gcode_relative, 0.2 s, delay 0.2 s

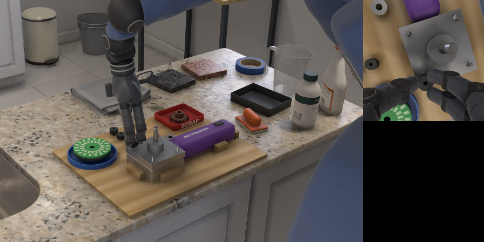R 708 58 1015, -10 -8 -99, -91 40 6, 10, tips 0 -18 176, 15 14 177, -15 16 177. Base. Camera -369 880 1784, 65 -60 -47, -66 -75 4

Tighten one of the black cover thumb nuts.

G91 G1 X-0.8 Y-1.2 Z0.1 A-2.3 B-2.2 C-20.9 S0.0
